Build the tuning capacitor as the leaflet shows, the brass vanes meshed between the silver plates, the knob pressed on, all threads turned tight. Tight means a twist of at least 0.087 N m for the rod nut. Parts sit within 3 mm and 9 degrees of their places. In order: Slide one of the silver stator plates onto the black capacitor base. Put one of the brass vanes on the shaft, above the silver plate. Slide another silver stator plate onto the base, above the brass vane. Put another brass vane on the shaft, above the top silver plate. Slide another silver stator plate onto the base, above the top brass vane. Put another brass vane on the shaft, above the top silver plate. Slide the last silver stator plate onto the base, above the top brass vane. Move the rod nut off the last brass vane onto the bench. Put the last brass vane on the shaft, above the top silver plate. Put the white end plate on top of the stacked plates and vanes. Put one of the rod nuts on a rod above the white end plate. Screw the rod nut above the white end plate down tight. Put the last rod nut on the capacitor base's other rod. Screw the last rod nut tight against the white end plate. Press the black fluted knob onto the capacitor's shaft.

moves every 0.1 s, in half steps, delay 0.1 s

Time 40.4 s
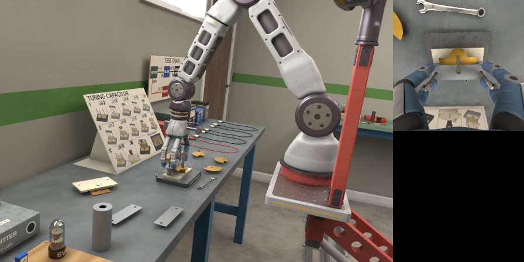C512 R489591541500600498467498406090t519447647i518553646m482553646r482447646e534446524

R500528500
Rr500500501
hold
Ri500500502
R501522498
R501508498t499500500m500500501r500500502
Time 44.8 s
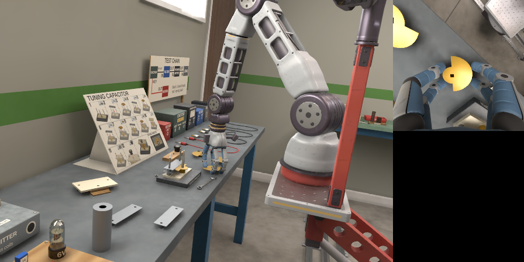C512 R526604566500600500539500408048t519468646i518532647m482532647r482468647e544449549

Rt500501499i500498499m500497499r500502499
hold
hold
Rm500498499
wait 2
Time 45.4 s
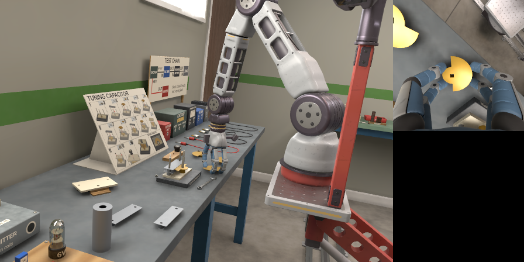C512 R526604566500600500539500408044t519470646i518530646m482530646r482470646e544449549

R500484500
R500466500500502500500
R496444495502510501500
R490430491500524500500
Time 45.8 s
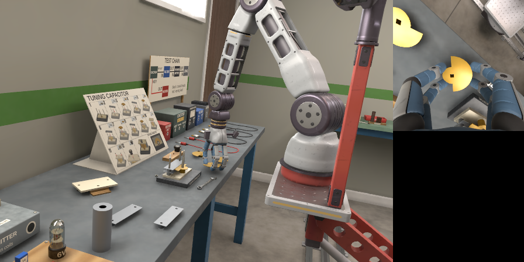C512 R526599566500600500537500407044t519470646i518530646m482530646r482470646e546447547

R482418483500552500500
R475416480500580500500
R472426477500594500500
R471442475500600500500
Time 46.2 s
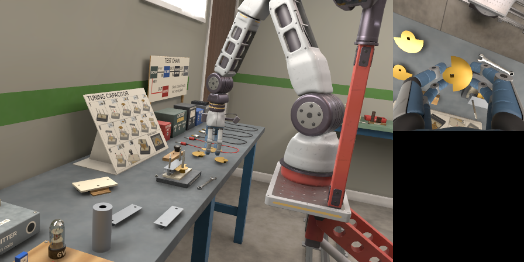C512 R522582563500600501495501400044t519470646i518530646m482530646r482470646e556437534

R466460472497600501500
R459472468499600502500
R454486464499602502500
R451494458500602500500
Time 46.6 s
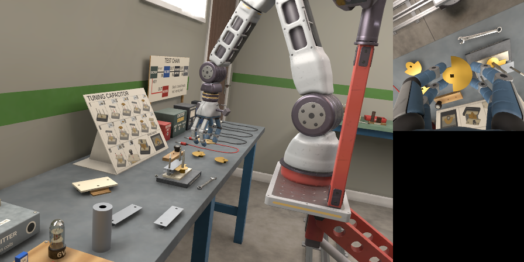C512 R514574557500600501430501429044t519470646i518530646m482530646r482470646e559434526

R445502456499600502500
R440504453499598502500
R443506452499592502500
R446504454499578502500
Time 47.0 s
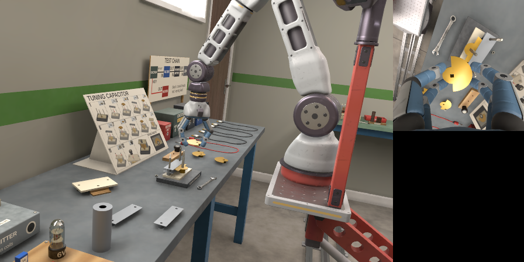C512 R502574547501600501400501493044t519470646i518530646m482530646r482470646e553435522

R459502465499556502500
R470502477499534502500
R483502486500518500500
R488500492500510500500
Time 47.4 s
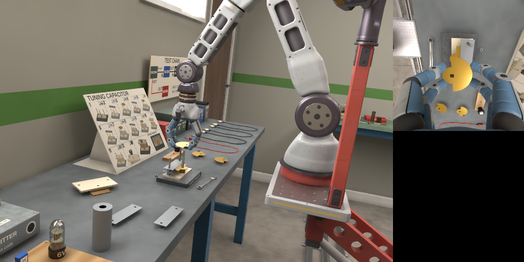C512 R495575540501600501404500528044t519470646i518530646m482530646r482470646e548437519

R493500496499506502500
R497500498
R499500497
R498500499500500500500
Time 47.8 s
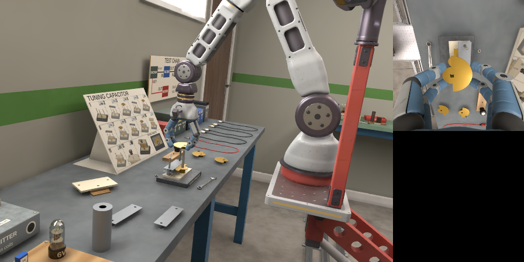C512 R493575539500600501405500532044t519470646i518530646m482530646r482470646e547437519

hold
R500500500
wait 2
R500506500501502498500
R500514500499502497500
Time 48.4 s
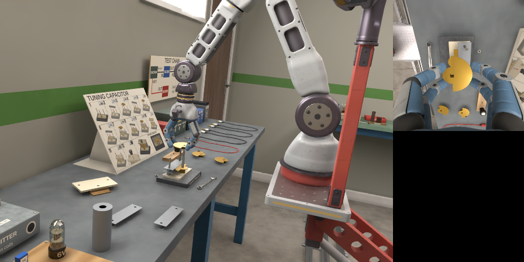C512 R493575539500600501405500532044t519470646i518530646m482530646r482470646e547437519

R499520502
R501522503
R500530500
R500540500
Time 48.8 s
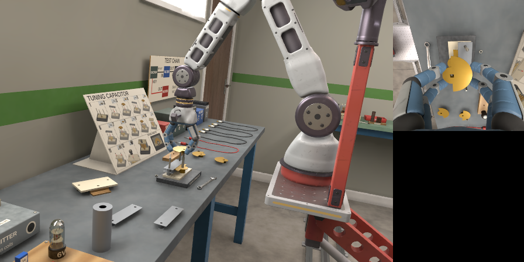C512 R493580539502600500406501533044t519470646i518530646m482530646r482470646e544439520

R500546500
R502544501
R500536500
R500526500t500501500m500498500r500502500
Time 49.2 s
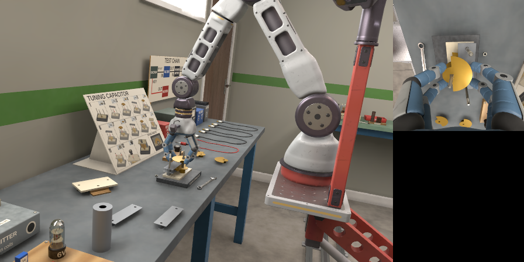C512 R493589539502600500406502533044t519470646i518530646m482530646r482470646e537443522

R500514500i500499500m500499500r500501500
Rt500499500i500501500m500501500r500499500
hold
R500502500t500499500i500502500m500502500r500499500
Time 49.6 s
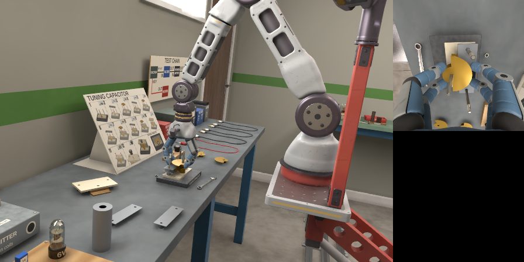C512 R493591539501600500406501533045t519469646i518530646m482530646r482469646e535445523

Rt500499500m500502500r500499500
Rt500497500i500505500m500505500r500497500
Rt500495500i500507501m500507501r500495500
Rt500497500i500507501r500496500
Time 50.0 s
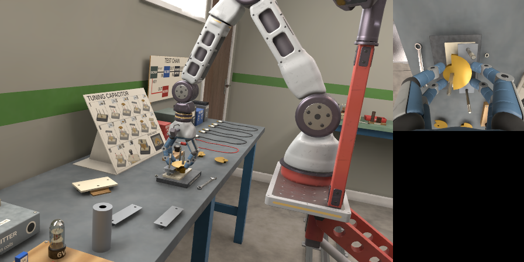C512 R493592539501600500406501533049t519467646i518532646m482532646r482467646e535445523

Ri500507501m500506501r500498500
Rm500505500
hold
hold
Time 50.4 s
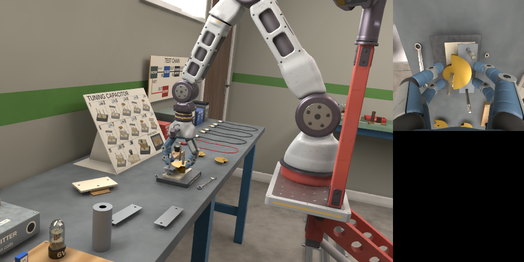C512 R493591539501600501406501533056t519465646i518536646m482536646r482465646e535445523

Rm500500501
Rm500498500
R500498500m500497500
R500484500
R500464500i500501500m500499500r500499500
R500434500i500498500
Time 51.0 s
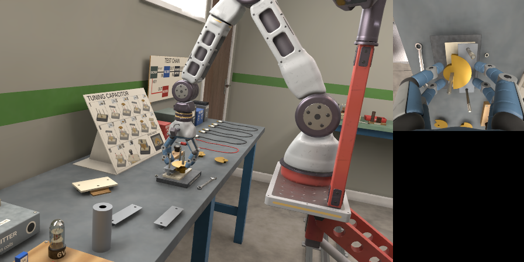C512 R493590539501600500406501533058t519465646i518539647m482536646r482465646e536444523

R499414497t500499500
R500422486m500501500
R498446470t500501500m500498500r500502500
R497476440t500504500i500496500m500496500r500504500
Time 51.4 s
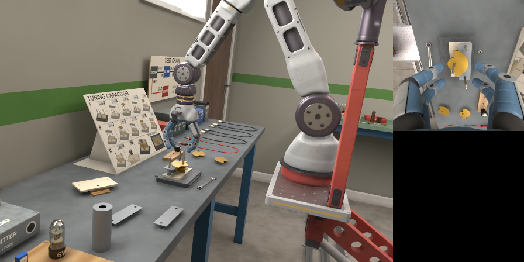C512 R493575538501600501406501533057t519464646i518537647m482536646r482464646e547437518

R497498408i500495500
R493510389499502502500i500495500r500503500
R493512385t500507499i500489498m500489498r500511498
R494520383497502501500t500501500i500499500m500499500r500501500
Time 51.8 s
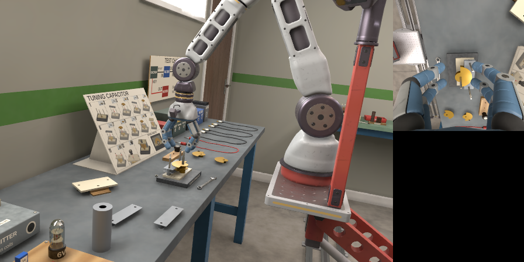C512 R492573521501600501406501534050t519468646i518533647m482533646r482467646e549435510

R493528385497502501500
R494536387i500503501
R495542388499502502500
R495544388499504502500
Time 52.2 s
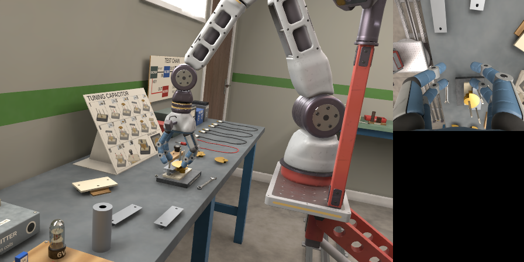C512 R491578497501600501406500535046t519469646i518531647m482531646r482469646e544437499

R494542390
R494542395
R495538403497502501500
R495530425
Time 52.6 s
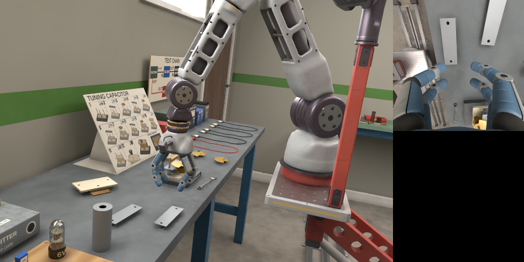C512 R491587474500600501407500536046t519469646i518531647m482531646r482469646e537442486

R496520449
R498512470
R501506481
R499504490
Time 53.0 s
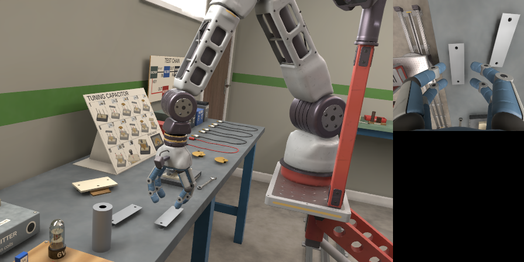C512 R490592462500600500407500537046t519469646i518531647m482531646r482469646e533446478

R499502494
R499500497
hold
hold
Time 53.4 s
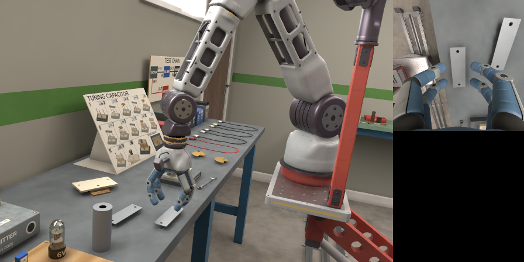C512 R490593460500600500407500537046t519469646i518531647m482531646r482469646e533447477

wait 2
R502514504
R503528509500498500500
R502538511
R503538509
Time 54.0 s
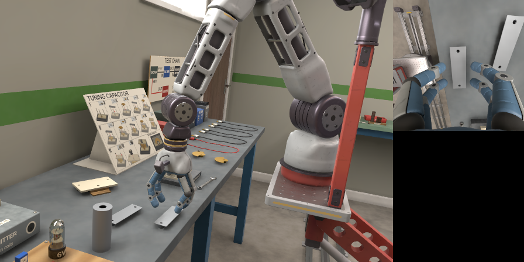C512 R490596461500600500407500537046t519469646i518531647m482531646r482469646e531448477

R502534504
R502526501
R500514500
hold
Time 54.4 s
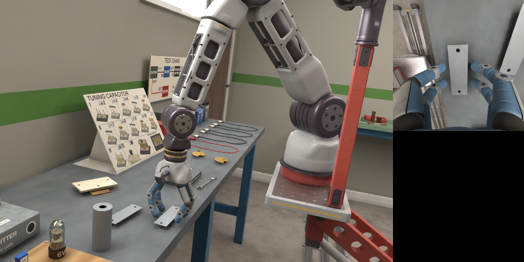C512 R491603462500600500407500536046t519469646i518531647m482531646r482469646e526452476

hold
Rt500503500i500496500m500497500r500503500
Rt500506500i500495500m500493500r500507500
Rt500509500i500495500m500495500r500505500
Rt500504500i500495500m500495500r500505500
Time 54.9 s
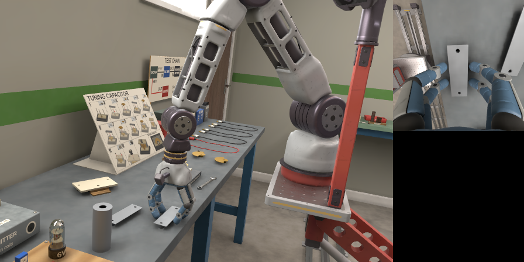C512 R491603462500600500407500536039t519473646i518528647m482528646r482472646e526453476

Rt500504500i500495500m500495500r500505500
Rt499500500i500498500m500499500r500501500
Rt500502499i500497499m500498499r500503499
hold
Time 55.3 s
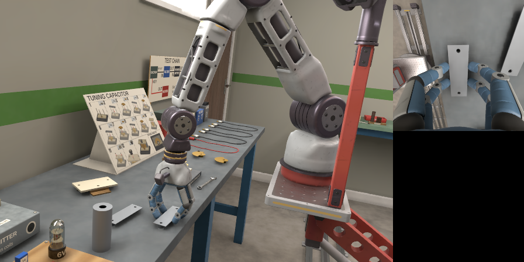C512 R491603462500600500407500536035t518475647i518526647m482526647r482475647e526453476

Rr500502499
Rt500502500
hold
hold
R500484500
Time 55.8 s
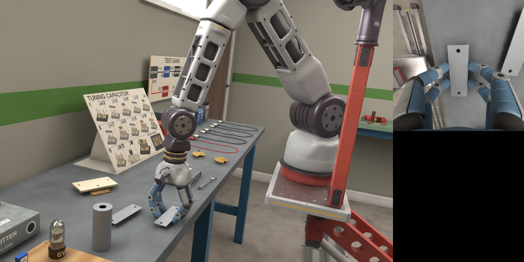C512 R491603462500600500407500536034t519475646i518526647m482526646r482475646e526453476

R499466504
R501446520
R501438542
R501440570500498500500
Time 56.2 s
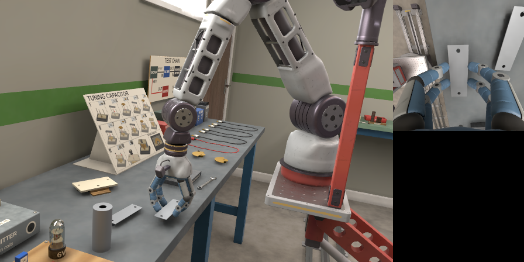C512 R491597464500600500407500536034t519475646i518526647m482526646r482475646e530448478

R498448593
R497450604
R499450605501498498500
R497452604
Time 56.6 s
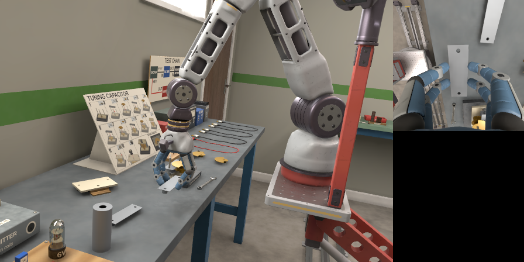C512 R490585482500600499407500536034t519475646i518526647m482526646r482475646e539440491

R499454605
R498462607502498501500
R497474611
R498490614
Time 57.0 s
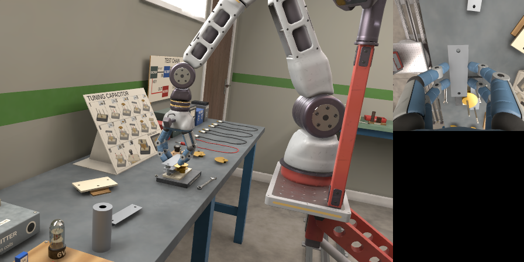C512 R490575504500600499406500534034t519475646i518526647m482526646r482475646e546436503

R498502614501498498500
R498508607
R497508597
R501504573502500501500
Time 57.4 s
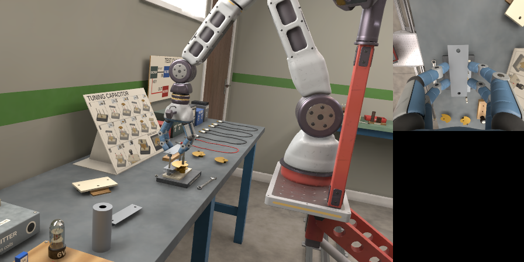C512 R489575527500600499406501533034t519475646i518526647m482526646r482475646e546437514

R500502550
R500502529
R499502516
R499500509
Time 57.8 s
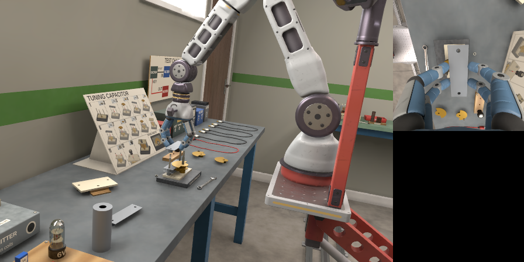C512 R489576539500600499406500533034t519475646i518526647m482526646r482475646e545438519

R499500504
R501500503
hold
hold
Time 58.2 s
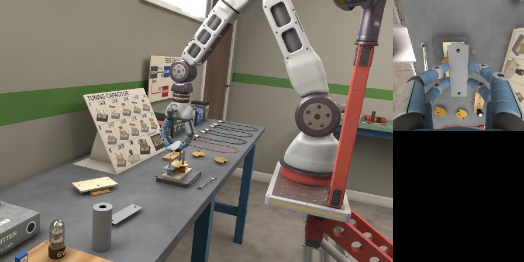C512 R489576541500600499406500533034t519475646i518526647m482526646r482475646e544438520

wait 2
R500506500497498501500
R499512502
R499516502497498501500
R500516500
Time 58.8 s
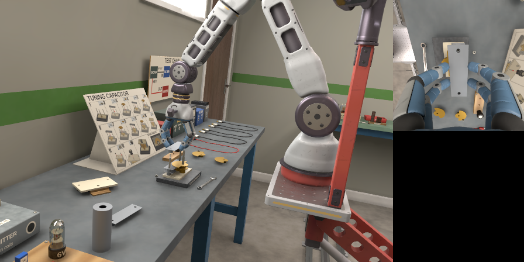C512 R489577541499600498405500532034t519475646i518526647m482526646r482475646e544439521

R500516500
R500512500i500498499
R500508500t500501500i500499500m500499500r500501500
Rt500499500i500501500m500501500r500499500
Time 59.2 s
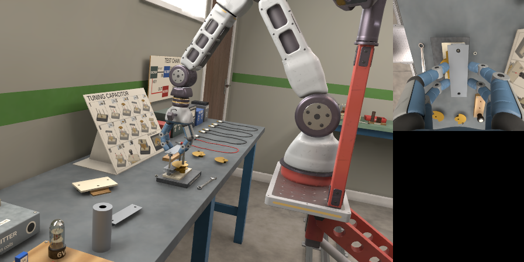C512 R489580541499600497405500532034t519475646i518526647m482525646r482475646e542440522

hold
Rt500499500i500501500m500502500r500499500
Rt500498500i500501500r500498500
Rt500497500i500503500m500503500r500497500
Rt500495500i500504500m500504500r500496500
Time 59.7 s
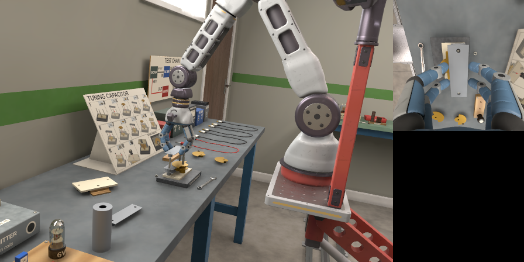C512 R489580541499600497405500532038t519473647i518527647m482527646r482473646e541441522

Ri500504500r500496500
hold
hold
hold
R500484500503500499500t500498500i500502500m500502500r500498500
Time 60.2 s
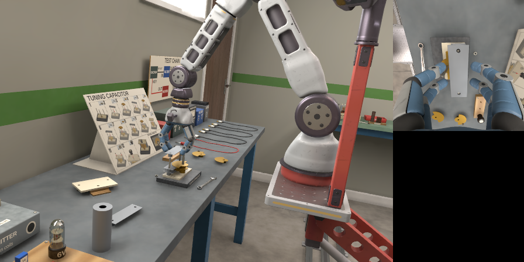C512 R489580541499600497405500532046t519469647i518531647m482531646r482469646e541441522

R500472500504496498500t500495500i500505500m500505500r500495500
R500472500503470499500t500491500i500508500m500509500r500492500
R500484500503440499500t500489500i500511500m500511500r500489500
R501492498503416499500t500489500i500512500m500512500r500488500
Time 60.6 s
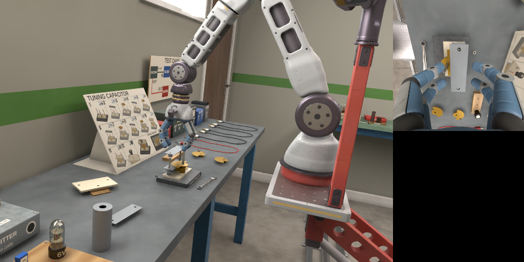C512 R489576541500600499403500524055t519464647i518535647m482535646r482465646e544439520

R500498500502402501500t500489500i500512500m500512500r500488500
R499498502500396500500t500490500i500511500m500511500r500489500
R500498500500394500500
R500500500500396500500
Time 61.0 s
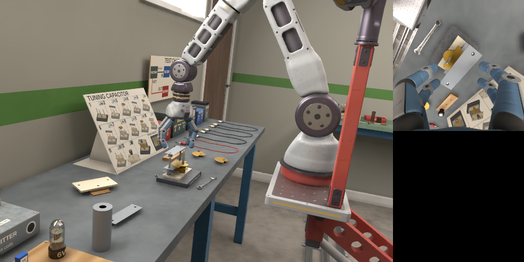C512 R489575541500600500409500458082t519451647i518549647m482549646r482451647e545438520

R500500500502402501500
R500500500503424499500
R500500500501450498500
R500510500500474500500
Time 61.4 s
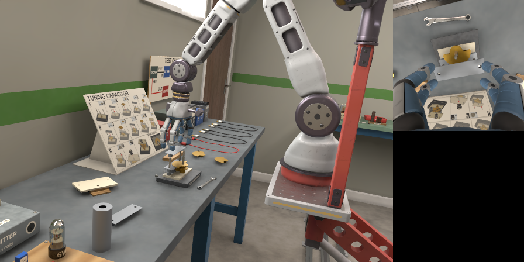C512 R489575541500600500451500413089t519447647i518553647m482552646r482448646e545438520

R500520500
R500526500
R500528500
R500530500
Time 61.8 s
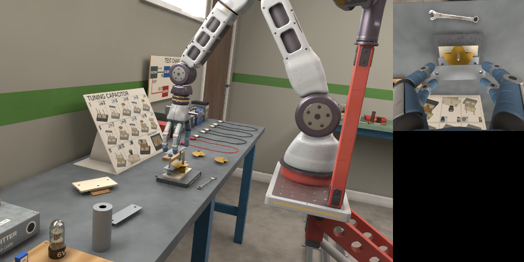C512 R489578541500600500467500406089t519447647i518553647m482553646r482447646e543440521

R500538500
R500542500
R501540498
R503540499
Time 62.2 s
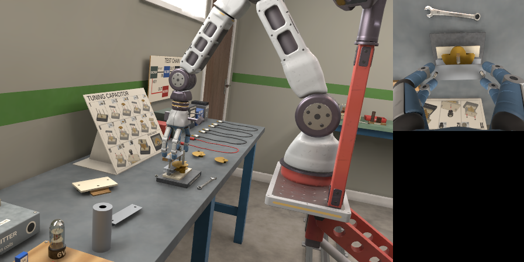C512 R489583541499600499467499406090t519447647i518553646m482553646r482447646e539442522

R503542499m500500501
R501538498r500500501
R501532498m500500501
R503526499
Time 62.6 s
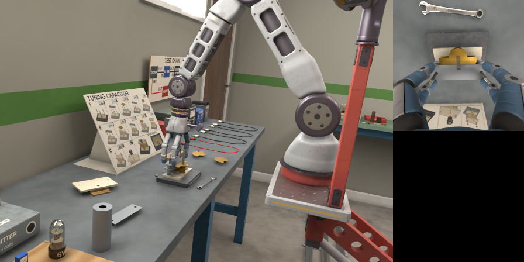C512 R489588541499600498467498406090t519447647i518553646m482553646r482447646e535445524

R503526499
Ri500499502
hold
R503522499
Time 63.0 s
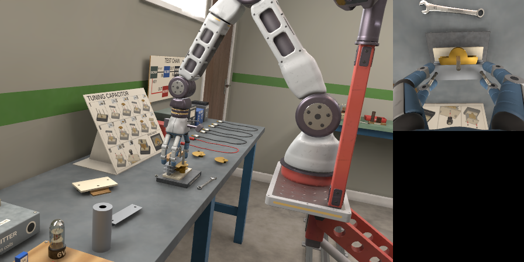C512 R489589541499600500467499406090t519447647i518554646m482553647r482447646e535445524

R503508499t499500500
R503488499r500500502
R501452498
R502420501r500501500
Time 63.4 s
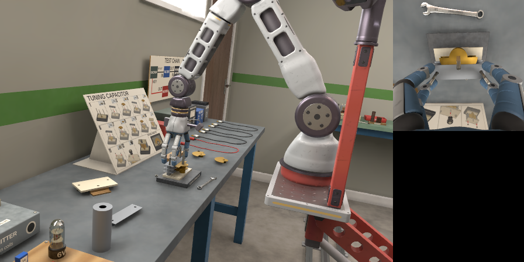C512 R489587541500600500467500406090t518447647i518553647m482553647r482447647e536444523

R507420507500502500500t501500500i500500499r500500499
R517442518500508500500t501501500i500501499m500499500r500498499
R534472542500520500500t500505500i500498499m500495500r500501499
R553494565500532500500t500508500i500494500m500492500r500505500
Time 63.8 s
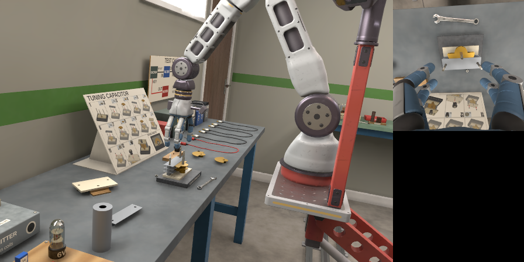C512 R491572544499600500463500407089t519448647i518553647m482553647r482446647e547437520

R567508579498546499500t500511500i500491500m500489500r500509500
R573510585500556500500i500489500m500489500r500511500
R573518588501564498500t500506500i500488500m500490500r500512500
R573524585501568498500t500503500i500495500m500495500r500510500
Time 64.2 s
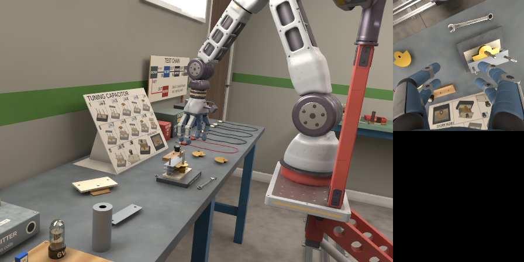C512 R505574561499600500433499426069t518459647i518543647m482541647r482456647e553436527

R571536584501570498500t500503500i500495500m500496500r500505500
R570544583500570500500t500500499i500499500m500499500r500501500
R568548582500568500500t500508499i500487498m500487498r500511498
R567548579501564498500t500501500i500499500m500499500r500502500
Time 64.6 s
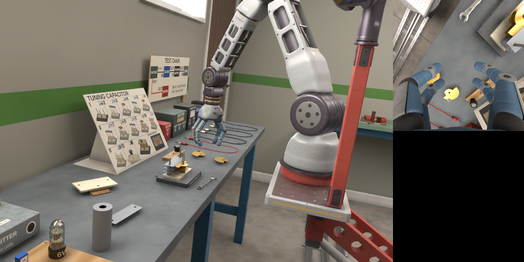C512 R520582578500600499405499468061t518461646i518538647m482537647r482462647e556439539

R562544573501554498500t500504500i500494499m500494499r500506499
R555540566501544498500t500499501i500504501m500505501r500496501
R543530551501530498500
R528520533502516501500
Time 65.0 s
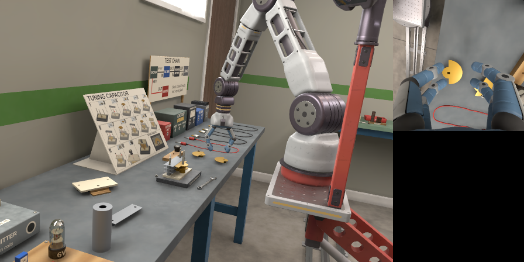C512 R533591593500600499400500505053t518465647i518533646m482533646r482467646e558445552

R515512520502508501500m500502500
R509508511
R506504506501502498500
hold
